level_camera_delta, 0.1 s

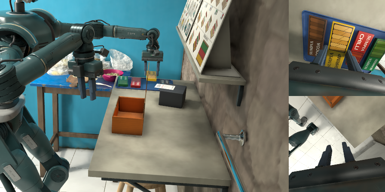R -159 420 1096, 11 99 -1, 86 -10 -51, 30. L 76 533 1783, 3 100 -1, -100 3 1, 51. Base. Camera 603, 2 35 94, 100 -7 0

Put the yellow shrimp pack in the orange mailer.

R500500500 L487465466500501500498 B500500500
